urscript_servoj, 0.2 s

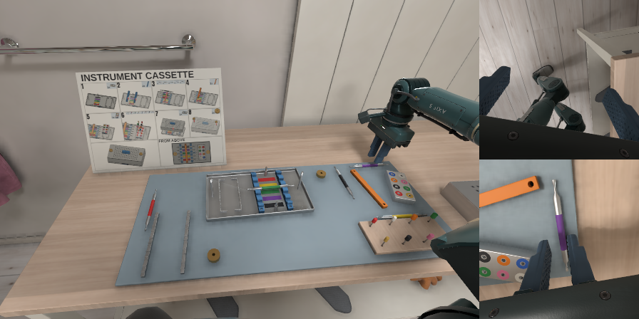R joints 71 70 -74 56 -94 85 -94, 455 -607 875, 0 1 -100, 98 -19 0, 21. L joints 114 101 -102 127 -87 102 -101, 287 423 982, 0 1 -100, 79 -62 0, 110. Torso joints 373. Base. Camera 109 -30 1310, 71 -27 -65, -35 -94 0
servoj([1.2383, 1.2157, -1.2915, 0.9710, -1.6394, 1.4772, -1.6419]) # right
rq_move(207) # right
servoj([1.9924, 1.7607, -1.7862, 2.2195, -1.5223, 1.7763, -1.7662]) # left
rq_move(0) # left
set_torso([0.373])
set_base([0.000, 0.000, 0.0000])

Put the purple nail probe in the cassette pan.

servoj([1.2006, 1.1867, -1.2963, 0.9321, -1.6321, 1.4312, -1.5753]) # right
